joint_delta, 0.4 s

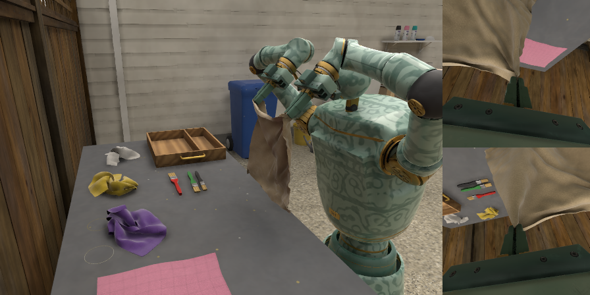R joints 159 33 -81 119 142 -121 129, 443 -102 370, 70 0 -72, 0 100 0, 3. L joints 158 32 -80 119 142 -122 129, 442 101 372, 71 0 -71, 1 100 1, 2. Torso joints 164. Base. Camera 886 816 563, -31 -89 -33, -94 33 0

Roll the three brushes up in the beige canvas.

R508510499525507506512501 L509501498523505510517501 B500500500
